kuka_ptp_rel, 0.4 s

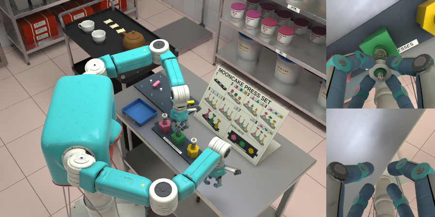R joints 84 45 -72 77 -88 90 27, 547 -205 103, -1 0 -100, -93 -36 1, 27, tips 0 -20 123, 20 0 123, 0 20 123, -20 0 123. L joints 93 41 -78 102 -83 85 42, 425 87 117, 0 0 -100, 78 -62 0, 22, tips 0 18 122, 18 0 122, 0 -18 122, -18 0 122. Torso joints 424. Base. Camera 319 -1009 1339, 2 71 -71, 100 -4 -1

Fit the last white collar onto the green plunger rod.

R: PTP_REL {A1 0.00, A2 0.04, A3 0.00, A4 0.11, A5 0.00, A6 0.00, A7 0.07}
R: GRIP(26.8)
L: PTP_REL {A1 1.78, A2 0.96, A3 1.42, A4 -0.11, A5 2.34, A6 1.84, A7 0.04}
L: GRIP(39.7)
L: SET_thumb({thumb_x 0.0, thumb_y 12.3, thumb_z 1.2})
L: SET_index({index_x 11.2, index_y 0.0, index_z 1.4})
L: SET_middle({middle_x 0.0, middle_y -11.2, middle_z 1.4})
L: SET_ring({ring_x -11.1, ring_y 0.0, ring_z 1.3})
